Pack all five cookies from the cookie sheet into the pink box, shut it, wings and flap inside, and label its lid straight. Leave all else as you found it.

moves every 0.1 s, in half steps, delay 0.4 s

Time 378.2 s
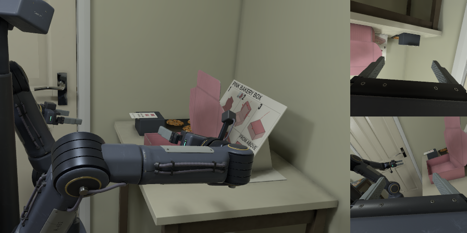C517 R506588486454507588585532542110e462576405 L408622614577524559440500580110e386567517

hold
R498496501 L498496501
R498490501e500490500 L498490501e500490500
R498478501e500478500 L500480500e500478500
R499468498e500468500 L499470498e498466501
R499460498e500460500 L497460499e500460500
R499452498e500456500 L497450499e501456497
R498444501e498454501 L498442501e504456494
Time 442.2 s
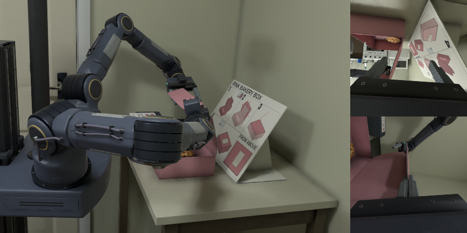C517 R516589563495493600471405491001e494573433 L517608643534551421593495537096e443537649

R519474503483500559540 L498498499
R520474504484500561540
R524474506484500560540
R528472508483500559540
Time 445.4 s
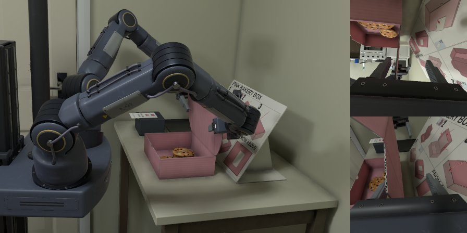C517 R543607564487541590598493517080e498542469 L526609622535550421593494537079e447533645

R457502522 L477500458
R459502526 L478502457
R464502531 L484500453e487488491
R469500533 L492500455
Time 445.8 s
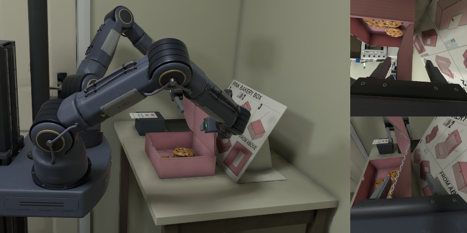C517 R536607565487541590598494517080e496540467 L521609617535550421593494537079e444530643

R474498536 L497498458
R478498534499500497500 L499498459501500498500
R476504519502500488500 L491504470504500488500
R477508501505500478500 L482508484507500479500
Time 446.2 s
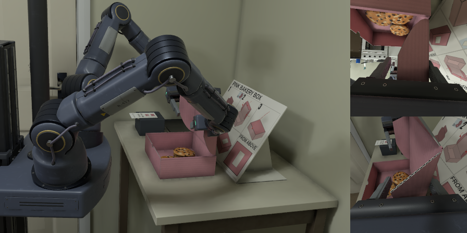C517 R529608571487541590598493517080e495538468 L518609608536550421592494538080e441527641

R475510491508500472500 L477510492510498473500
R475512491509500471500 L477510492509500471500
R475516491510500469500 L477516492510500469500
R475522491511500467500 L477520492509500466500
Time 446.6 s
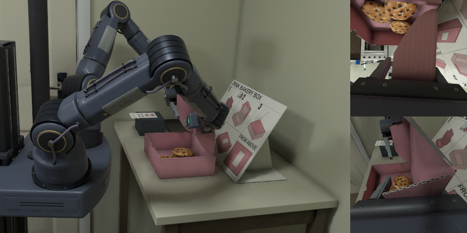C517 R524609576489541591598488517080e496539470 L517610601538549422592488537079e440526640

R475524491509500466500 L477520492509500466500
R475522491509500466500 L478520491510500464500
R477522492509500466500 L481522492511500465500
R480524494511500467500 L482524495511500467500
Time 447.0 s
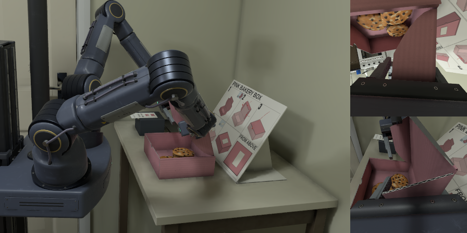C517 R519612575498536593593466516080e497545460 L512613600549545425587466536080e435525641

R483524493511500467500 L484524496508500468500e480550546
R483524493510500469500 L484524496508500468500
R486520493506500476500 L485520499508500477500
R488516489504500488500 L486516501504500488500
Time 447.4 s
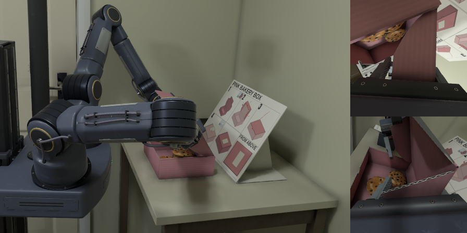C517 R515617573505530595581443513080e501566447 L508618599559537428576443533079e431530646

R490510484499500502500 L481512506499500502500
R489508483496502512500 L480508508496498512500
R493502487497502510500 L486502506
hold
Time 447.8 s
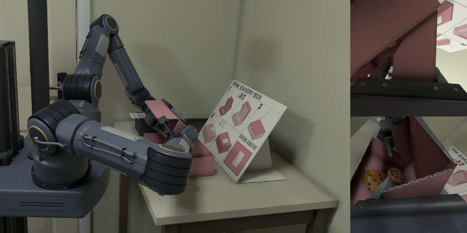C517 R512621572510523597569428509080e499591439 L506623598565529430564428529080e427540655

R499500497
hold
hold
hold
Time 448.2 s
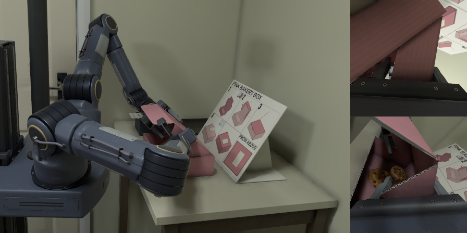C517 R511623569510524596572432510080e498591437 L503624600564531430567432531080e427539655

hold
R497500501
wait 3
L481490519502500501500
L463482540
L444472559504496502500
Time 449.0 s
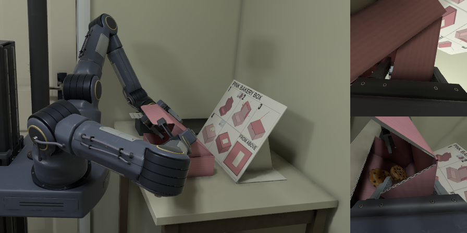C517 R511623569510525596573432510080e498591437 L503624600564531430567432531079e426539654

L438464567504498505500
L446446551507506513500
L463428528510516523500
L480412499512524533500
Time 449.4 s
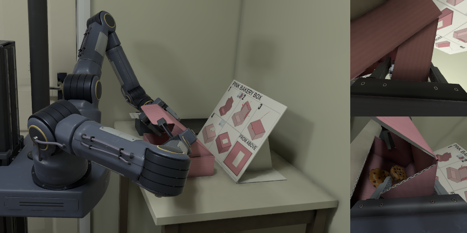C517 R511623569510525596573432510080e498591437 L499622604564532430567432530079e424535652

L491406479513528541500
L500416457514522541500
L505436439514508537500
L512458418515492531500
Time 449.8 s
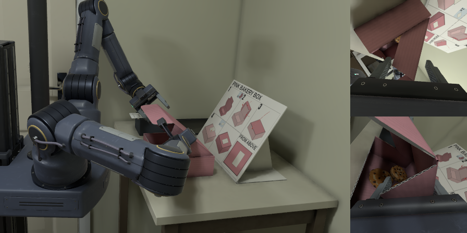C517 R510623570510524596573432510080e498591437 L489612614558541430574437525079e420520637

L516478405517478523500
L518490397519470519500e467478399
R497498496 L516498400519470519500e470486412
R497498492 L514512413516476517500e480494444
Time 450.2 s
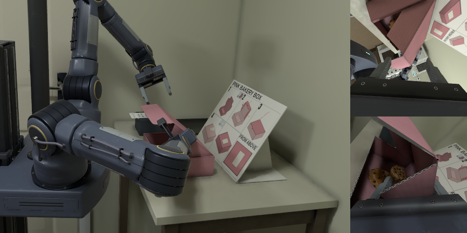C517 R511623569510525596573432510080e498591437 L488596607534561429591460508079e419508616

R496494482 L509526435511482510500
R493486449 L504540466504490505500
R491476414500498500500 L500544487502496501500
R499474407495498502500 L498530499
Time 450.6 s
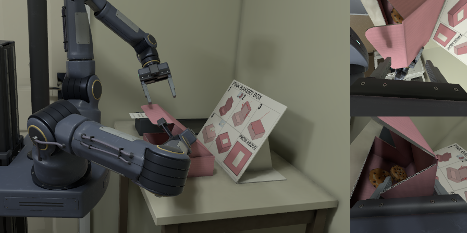C517 R510623569510524596573432510080e498590437 L492593587534576444594473521079e413503596

R517476421487496507500
R551482463476492512500e492332562
R582488503465488515500e520340621
R596490528458486516500e530364658
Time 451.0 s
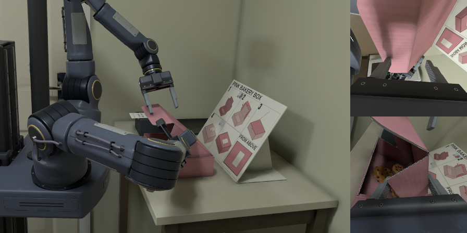C517 R510621559510525596573432510080e492582429 L494600578534580451593477527079e414504598

R595488534455486517500e528402662
R586488543454490519500
R574494553451496520500
R559498565450508519500
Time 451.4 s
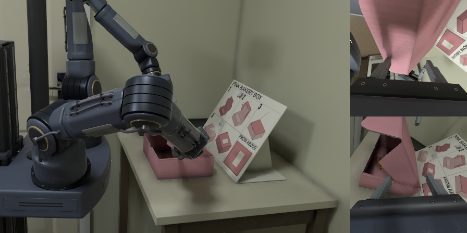C517 R519617550502540592577440524080e488550439 L494602578534580451593477527080e415504600

R544500575451520515500
R528504585454528514500
R516506590454530514500
R509508591455530512500
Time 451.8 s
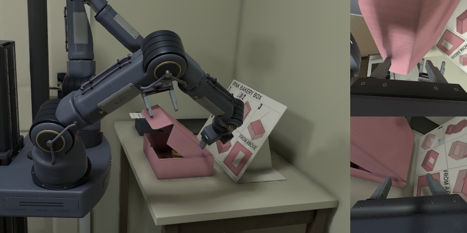C517 R537616558489566574580462546080e494535471 L494602578534580451593477527079e415504600

R505506589458528512500
R501506566469520508500
R499504531485510503500
R499500506
